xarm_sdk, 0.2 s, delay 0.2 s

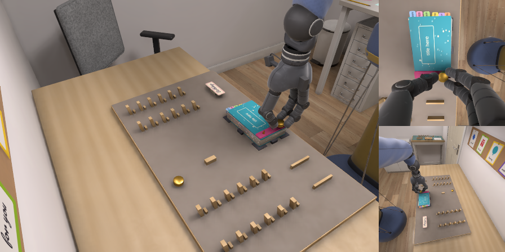R 680 -57 73, 1 0 -100, -100 7 -1, 13, tips 0 -19 176, 15 17 178, -15 16 178. Base. Camera 1160 328 571, -35 -66 -67, -87 50 -3
arm.set_servo_cartesian([680.5, -56.6, 73.4, -179.7, 0.0, -94.0])
arm.set_gripper_position(71)
arm.move_thumb(0.0, -18.6, 176.4)
arm.move_index(15.2, 16.8, 177.6)
arm.move_middle(-15.2, 16.5, 177.9)
base.move(0.0, 0.0, 0.0)

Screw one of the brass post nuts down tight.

arm.set_servo_cartesian([679.8, -59.0, 73.1, -179.6, 0.1, -137.3])
arm.set_gripper_position(0)
arm.move_thumb(0.0, -7.3, 172.0)
arm.move_index(15.2, 10.2, 175.4)
arm.move_middle(-15.2, 6.8, 174.2)
